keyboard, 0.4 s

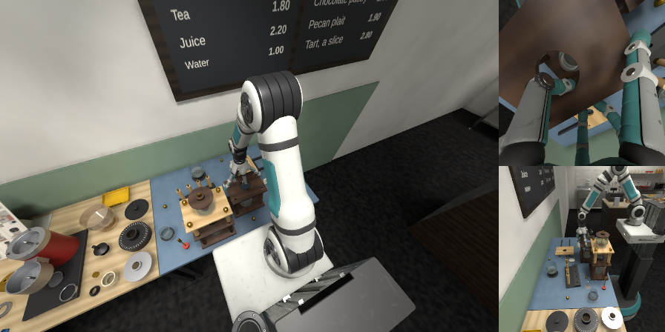R -44 763 511, 1 100 -3, -41 3 91, 41, tips 0 -30 145, 101 -33 139, 15 24 145, -15 24 145, -104 -34 137. Base. Head -25 52. Camera 972, 0 79 62, 100 0 0

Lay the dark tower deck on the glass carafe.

> d1 w1 x15 middle 2 0 0 ring -2 0 0
